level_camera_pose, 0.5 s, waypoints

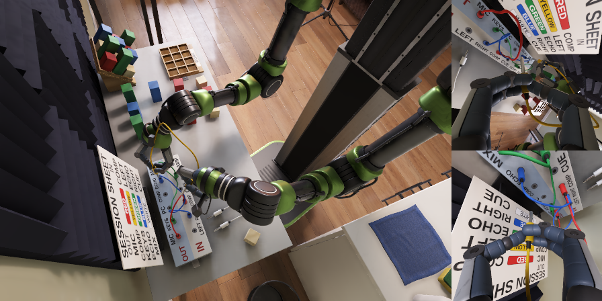R -170 782 312, -14 79 -60, 97 -2 -25, 0, tips 0 -9 129, 12 2 127, -12 13 131. L -51 686 238, -52 81 26, -71 -58 40, 0, tips 0 9 129, 12 -1 127, -12 -13 131. Base. Camera 1747, 6 89 44, 100 -7 0
R457696328486579440597498475000t500500500i500500500m500500500 L487672309448581526429442540000t500500500i500500500m500500500 B500500500

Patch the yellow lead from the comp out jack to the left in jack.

R461707319487579439597497476000t500507496m500485491 L491682297462580547412453509000t500495498i500501500m500516488
